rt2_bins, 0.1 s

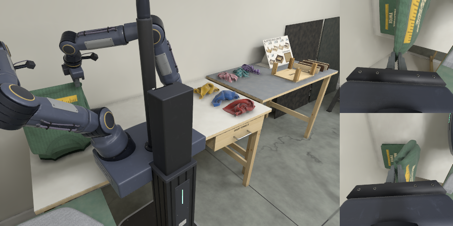R 312 182 1225, 47 -4 -88, -88 7 -47, 7. L 330 416 1227, 47 -4 -88, -88 7 -47, 7. Base. Camera -683 406 1589, 69 -52 -50, -62 -79 -3

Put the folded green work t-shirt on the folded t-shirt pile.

0 128 128 128 128 128 126 238 128 129 128 128 128 126 240 128 128 128
